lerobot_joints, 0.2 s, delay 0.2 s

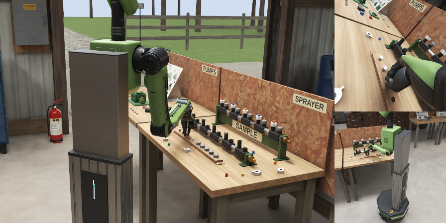R joints 10 -1 95 -68 -2, 546 -146 34, 0 0 -100, 100 2 0, 3, tips 16 38 124, 24 54 125, 6 57 126, -10 40 62. Torso joints 810. Base. Camera -1433 -888 743, 88 39 -27, 40 -91 2
{"j1.pos": 10.5, "j2.pos": -1.0, "j3.pos": 94.6, "j4.pos": -68.1, "j5.pos": -1.6, "grip.pos": 3, "thumb_x.pos": 16.0, "thumb_y.pos": 37.9, "thumb_z.pos": 124.0, "index_x.pos": 23.6, "index_y.pos": 54.1, "index_z.pos": 125.4, "middle_x.pos": 6.0, "middle_y.pos": 57.3, "middle_z.pos": 125.6, "ring_x.pos": -10.2, "ring_y.pos": 40.2, "ring_z.pos": 61.8, "t1.pos": 810.2, "forward.pos": 0.0, "left.pos": 0.0, "turn_left.pos": 0.0}

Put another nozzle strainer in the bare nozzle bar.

{"j1.pos": 10.8, "j2.pos": -1.0, "j3.pos": 96.2, "j4.pos": -70.2, "j5.pos": -1.5, "grip.pos": 0, "thumb_x.pos": 15.9, "thumb_y.pos": 41.9, "thumb_z.pos": 122.9, "index_x.pos": 22.9, "index_y.pos": 52.1, "index_z.pos": 125.0, "middle_x.pos": 6.6, "middle_y.pos": 54.0, "middle_z.pos": 123.9, "ring_x.pos": -10.2, "ring_y.pos": 41.3, "ring_z.pos": 59.4, "t1.pos": 810.2, "forward.pos": 0.0, "left.pos": 0.0, "turn_left.pos": 0.0}
